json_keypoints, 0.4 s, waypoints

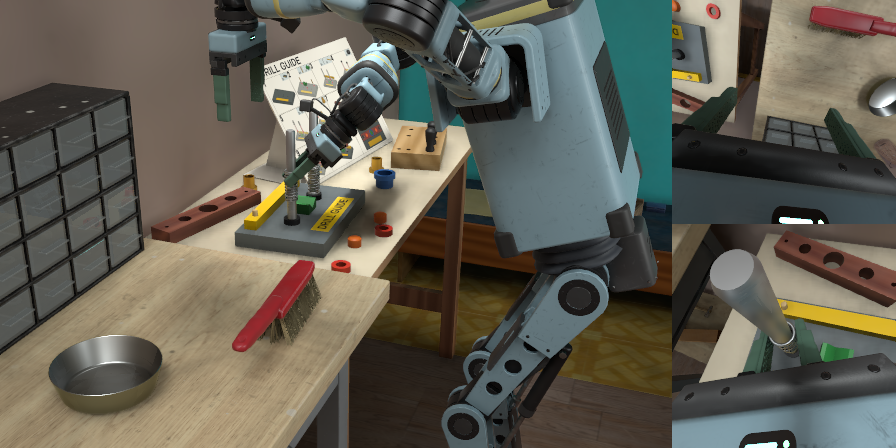R 486 72 139, 63 35 -69, 48 -88 0, 28. L 408 438 404, 0 0 -100, 0 100 0, 110. Base. Camera -208 1657 786, 32 -86 -40, -94 -35 0
{"right": {"points": [410.6, 30.0, 222.3, 474.8, 92.9, 139.3, 497.9, 51.0, 139.1]}, "left": {"points": [408.1, 438.2, 524.3, 407.9, 503.0, 404.2, 408.2, 373.0, 404.4]}, "base": [0.0, 0.0, 0.000]}

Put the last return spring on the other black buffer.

{"right": {"points": [411.4, 28.7, 180.3, 475.8, 91.2, 97.2, 498.5, 50.1, 97.1]}, "left": {"points": [408.4, 437.9, 524.3, 408.2, 502.8, 404.2, 408.4, 372.8, 404.3]}}
